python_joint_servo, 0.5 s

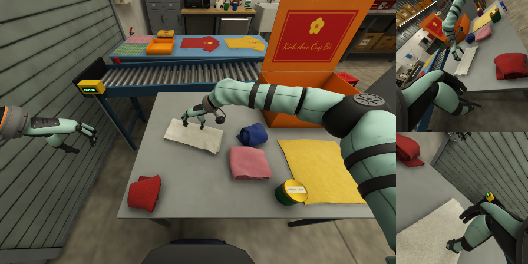R joints 99 41 -84 79 125 -48 -17, 589 19 61, 2 5 -100, 21 98 5, 52, tips 12 7 104, 18 72 105, 3 72 105. L joints 69 120 -55 129 140 -50 -16, 414 314 169, 0 0 -100, -64 77 0, 26, tips 13 -20 104, 17 -59 105, 3 -59 105. Torso joints 149. Base. Head 0 36. Camera 212 1 474, 64 0 -77, 0 -100 0
right.servo_j([1.727, 0.719, -1.468, 1.377, 2.179, -0.846, -0.298])
right.gripper.move(0.052)
right.move_thumb(0.012, 0.007, 0.104)
right.move_index(0.018, 0.072, 0.105)
right.move_middle(0.003, 0.072, 0.105)
left.servo_j([1.203, 2.096, -0.965, 2.251, 2.450, -0.871, -0.274])
left.gripper.move(0.026)
left.move_thumb(0.013, -0.020, 0.104)
left.move_index(0.017, -0.059, 0.105)
left.move_middle(0.003, -0.059, 0.105)
torso.move(0.149)
base.move(0.000, 0.000, 0.000)
head.move(0.001, 0.621)

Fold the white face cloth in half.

right.servo_j([1.697, 0.732, -1.532, 1.440, 2.038, -0.713, -0.194])
right.move_thumb(0.013, 0.007, 0.104)
left.gripper.move(0.027)
